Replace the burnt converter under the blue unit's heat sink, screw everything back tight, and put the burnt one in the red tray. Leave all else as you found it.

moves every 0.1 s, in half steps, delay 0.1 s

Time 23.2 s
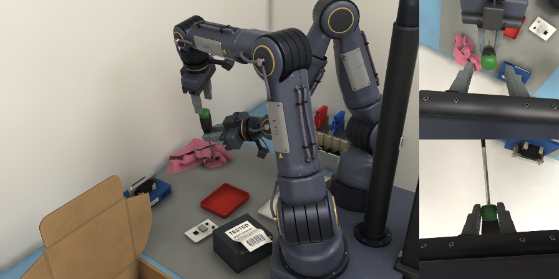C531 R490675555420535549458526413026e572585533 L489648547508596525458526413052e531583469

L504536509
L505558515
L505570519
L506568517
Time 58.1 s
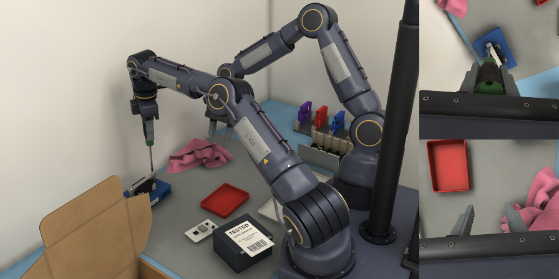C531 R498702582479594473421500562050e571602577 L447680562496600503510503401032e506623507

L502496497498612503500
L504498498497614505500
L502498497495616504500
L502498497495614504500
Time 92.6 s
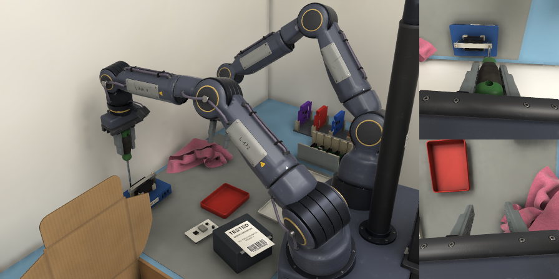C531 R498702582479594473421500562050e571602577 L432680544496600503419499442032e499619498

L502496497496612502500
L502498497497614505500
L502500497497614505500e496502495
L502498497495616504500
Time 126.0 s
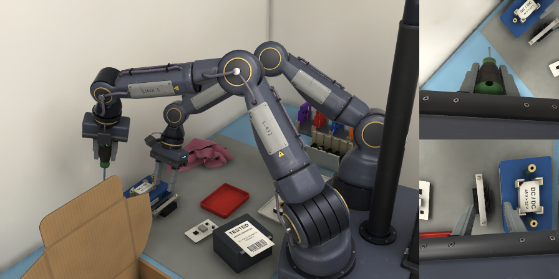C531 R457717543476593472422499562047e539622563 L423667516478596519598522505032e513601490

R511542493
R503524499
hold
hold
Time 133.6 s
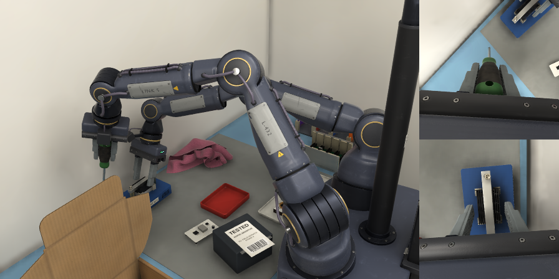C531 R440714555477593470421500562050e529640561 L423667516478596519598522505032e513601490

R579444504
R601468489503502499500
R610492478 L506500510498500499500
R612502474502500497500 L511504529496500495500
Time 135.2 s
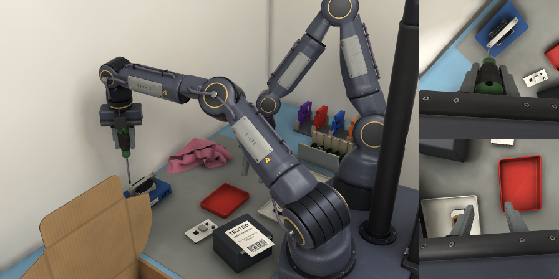C531 R528708539479595476423499564050e585589564 L432677544496600503600504505032e503622504

R583542481
R568558481
R554562487
R540552491501500498500
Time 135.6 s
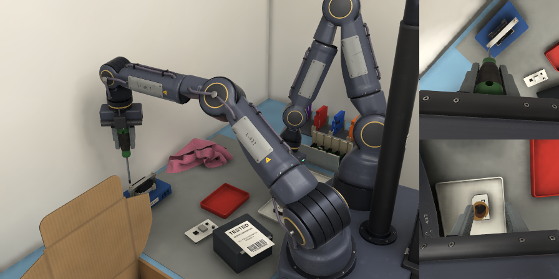C531 R543719535479595476424499565050e580591565 L431677544496600503600504505032e503622504

R527536493
hold
R503502499
hold
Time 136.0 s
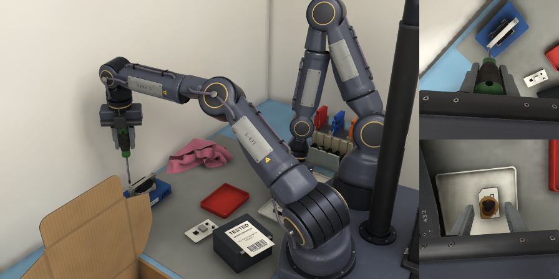C531 R546724535480595477424500565050e575593566 L432677544496600503600504505032e503622504

hold
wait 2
R498500496 L502498497
L500498496
hold
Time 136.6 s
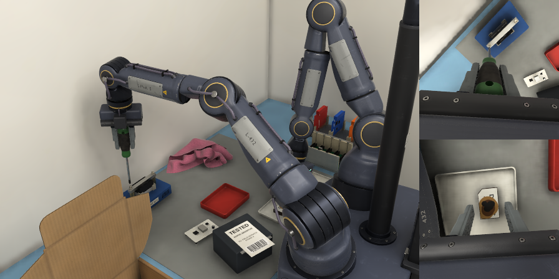C531 R546724535480595477424500565050e574593566 L431677544496600503600504505032e503622503

hold
hold
L504508500
L504518500501500498500
L504520500
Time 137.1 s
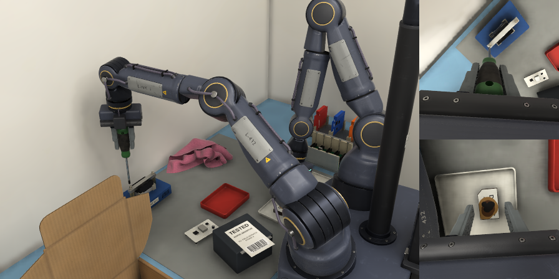C531 R546724535480595477424500565050e574593566 L432678544496600503600504505032e503623504

R501500498 L502516497
L504510498
hold
L501508498
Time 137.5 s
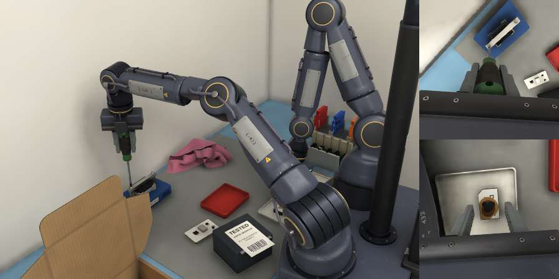C531 R546724535480595477424500565050e574594566 L432680544496600504600504505032e503622504

hold
hold
hold
hold
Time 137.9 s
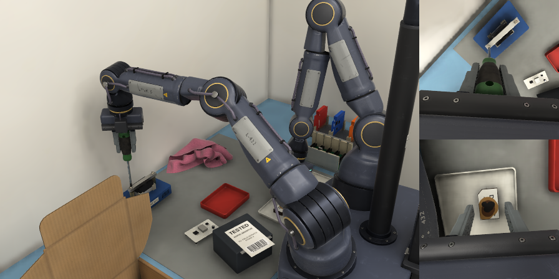C531 R546724535480595477424500565050e574594566 L432680544496600504600503505031e503623504

hold
hold
hold
hold
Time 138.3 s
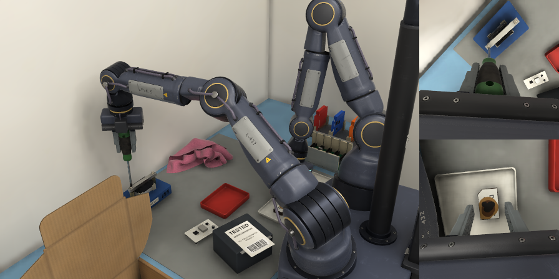C531 R546724535480595477424500565050e574594566 L432680544496600504600503505031e503623504

hold
hold
hold
hold
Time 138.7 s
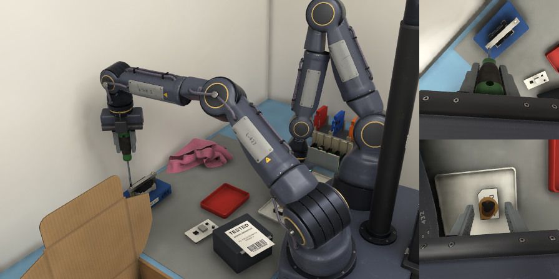C531 R546724535480595477424500565050e574594566 L432680544496600504600504505031e503623504

hold
hold
hold
hold
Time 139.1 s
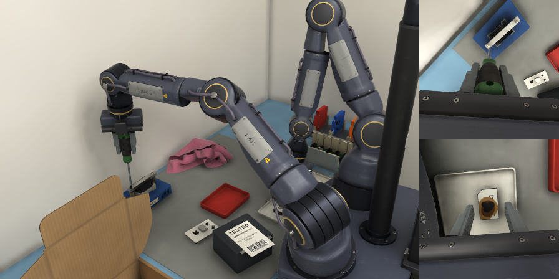C531 R546724535480595477424500565050e574594566 L432681544497600503600503505031e503623504

hold
hold
hold
hold
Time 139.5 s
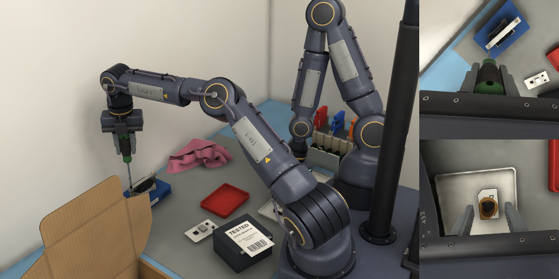C531 R546724535480595477424500565050e574594566 L432681544497600503600503505031e503623504

hold
hold
hold
hold
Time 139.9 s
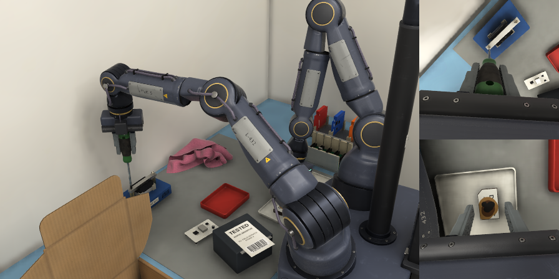C531 R546724535480595477424500565050e574594566 L432681544497600503600503505031e503623504

L503496495
L502494492
L502488492
L502484497
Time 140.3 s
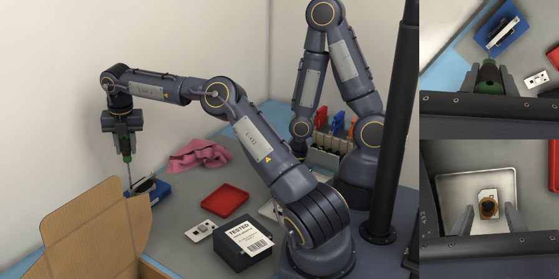C531 R546724535480595477424500565050e574594566 L432680543497600503600503505031e503622504

L501480503
L501482505
hold
L503496499
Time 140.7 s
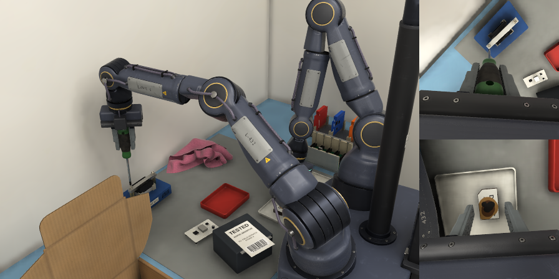C531 R546724535480595477424500565050e574594566 L432677544496600503600503505031e502622503

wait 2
L499504506
L498508512
L499510509
L502508501
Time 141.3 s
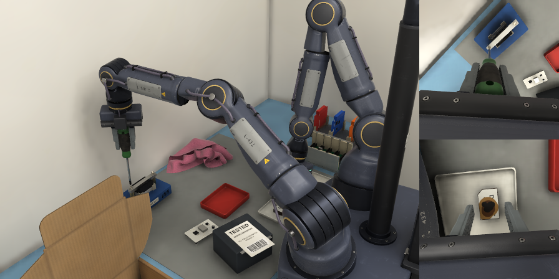C531 R546724535480595477424500565050e574594566 L431678546497600503600503505031e501625504

L502506497
L502506497
L502506497
L501504494
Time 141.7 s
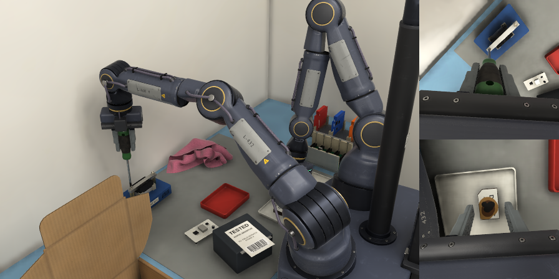C531 R546724535480595477424500565050e574594566 L431680546497600503600503505031e501625504

L501504494
hold
hold
L501504494502512504500
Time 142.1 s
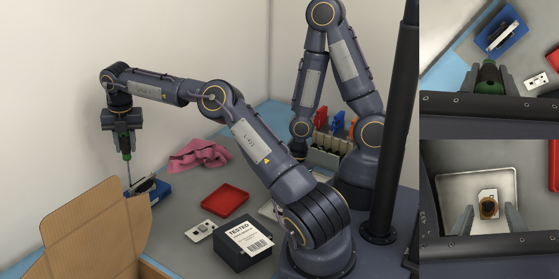C531 R546724535480595477424500565050e574594566 L431680545497600504600503505031e501624504

L503504490505528503500
L502504492502560504500e505490496
L500504496498590503500e494502494
L499504497497602505500
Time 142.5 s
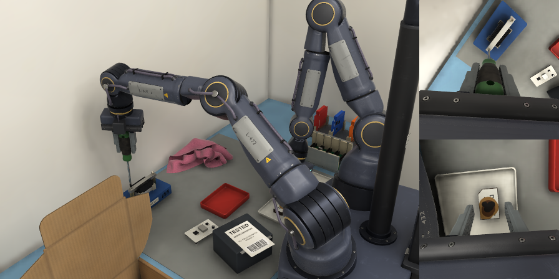C531 R546724535480595477424500565050e574594566 L432680544497600507596505473031e503622503

L499504497497604505500
L499504497497606505500
L499502497497608505500
L499502497497608505500
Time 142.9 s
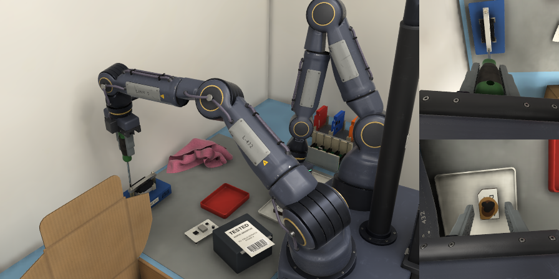C531 R546724535480595477424500565050e574594566 L432681544499600505551505414031e500622501

L498502499497608505500e492506498
L498502499498608503500
L498502499500608504500
L500502500499606506500
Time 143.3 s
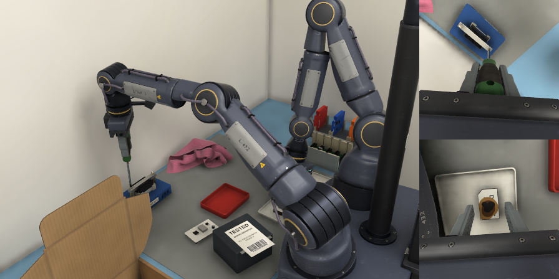C531 R546724535480595477424500565050e574594566 L432681544501600502475502403031e498623500

L500502500499608506500
L500502500498610503500
L500502500498606503500e498502499
L500502500498604503500
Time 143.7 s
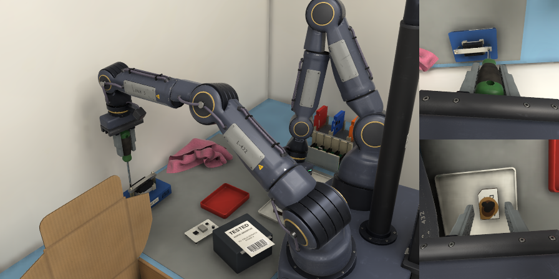C531 R546724535480595477424500565050e574594566 L432681543499600499414499449031e497622499

L502502501498606503500
L500502500499608502500
L500502500499606502500
L502502501499608502500
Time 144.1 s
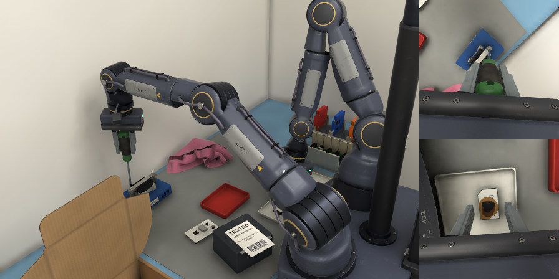C531 R546724535480595477424500565050e574594566 L431681543496600499403496523031e497621497

L502502501498606503500e501488494
L502502501499606502500
L502502501497606501500
L503502499496608502500
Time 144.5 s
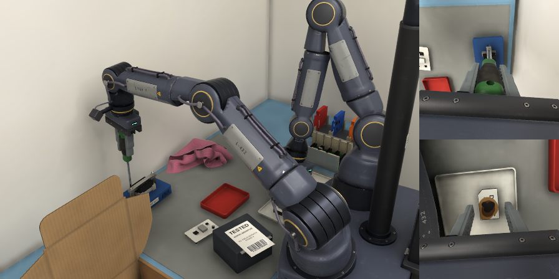C531 R546724535480595477424500565050e574594566 L431681544493600500447496585031e497618495

L503500499499598502500
L503494499500548500500
L503488499501488498500
L504488498502436497500
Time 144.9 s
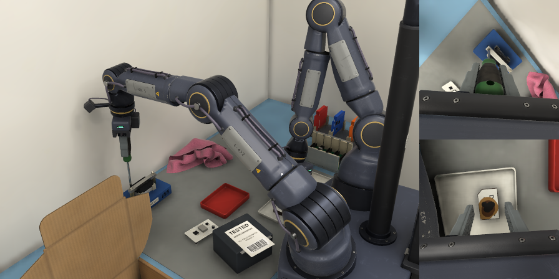C531 R546724535480595477424500565050e574594566 L431680544493600502494497600031e497617493

L504492498504404498500e506512517
L504498498504388498500e507516520
L504498498504386498500
L502498497505388496500
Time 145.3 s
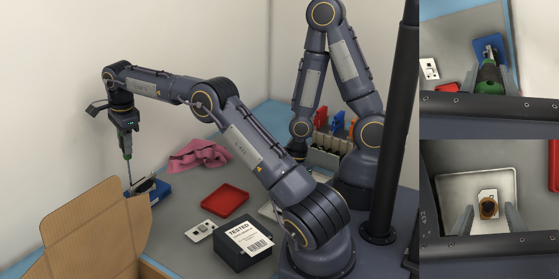C531 R546724535480595477424500565050e574594566 L432679544494600500431496573031e498619496

L504498498505388496500
L502500497505386496500
L503498499505386496500
L503498499504388498500
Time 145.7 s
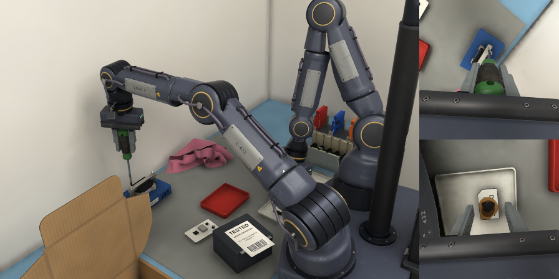C531 R546724535480595477424500565050e574594566 L432679544497600500400497497031e497621498

L504498498504390498500
L504498498505388496500e501508510
L501498498505386496500
L503498499505386496500
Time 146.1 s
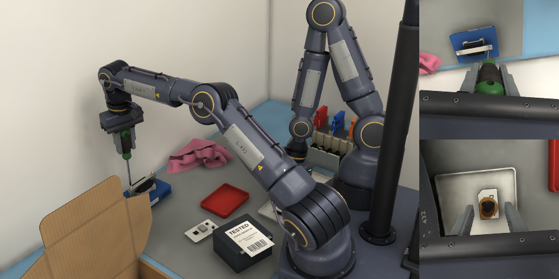C531 R546724535480595477424500565050e574594566 L432679544499600501434501425031e498622499

L503498499505386496500
L503498499504388498500
L501498498504388498500
L501496498505388496500
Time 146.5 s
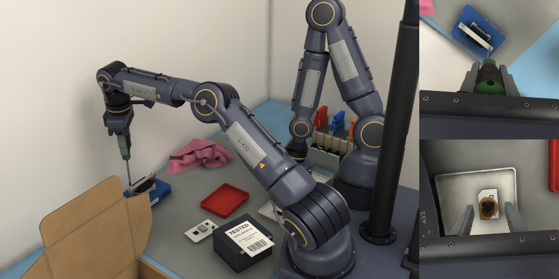C531 R546724535480595477424500565050e574594566 L432680544500600504511504401031e499621500

L501498498505386496500e510502510
L500498500504386498500
L502498501504388498500
L502498497504388498500
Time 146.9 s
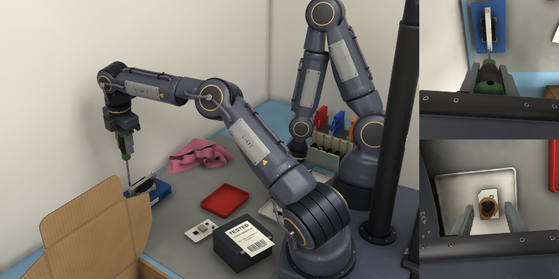C531 R546724535480595477424500565050e574594566 L432679544498600506581505442031e502621502

L502500497504392498500
L501506498504426498500
L501510498503466499500
L501508498500488500500
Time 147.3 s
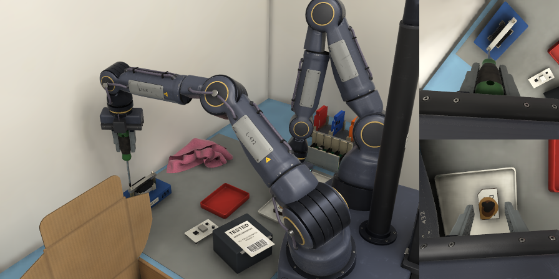C531 R546724535480595477424500565050e574594566 L432680544496600507600504502031e504621503

hold
hold
hold
L502502497499544502500e497504501
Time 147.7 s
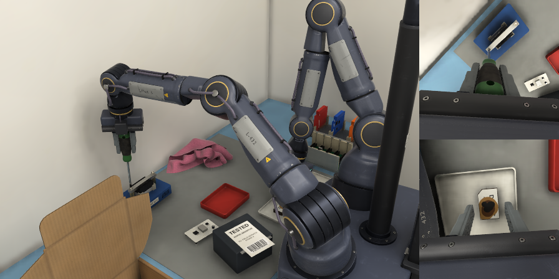C531 R546724535480595477424500565050e574594566 L432681544496600506600504504031e503621504

L502502497498588503500
L501502498497608505500
L501502498495610504500
L499502497497612505500
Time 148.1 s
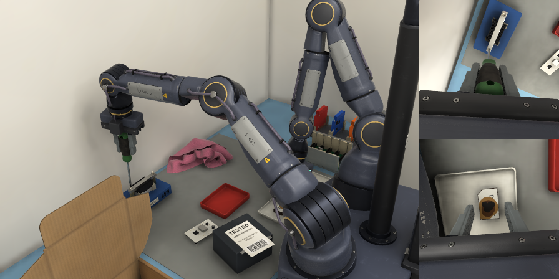C531 R546724535480595477424500565050e574594566 L432681544498600506585505447031e501621502

L499502497497610505500
L499502497497610505500
L498502499497608505500e490510497
L499502497497612505500
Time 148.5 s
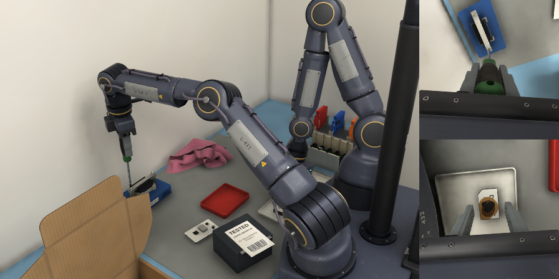C531 R546724535480595477424500565050e574594566 L432681544500600504522504403031e499622500

L500502500497612505500
L500502500497612505500
L498502499498610503500
L498502499500610504500
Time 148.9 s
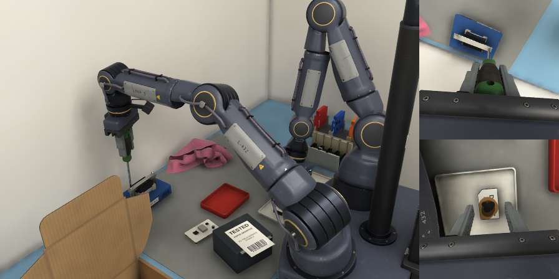C531 R546724535480595477424500565050e574594566 L432681544500600500444500417031e497623499

L500502500500608504500e501494498
L500502500498608503500
L500502500498612503500
L500502500498612503500
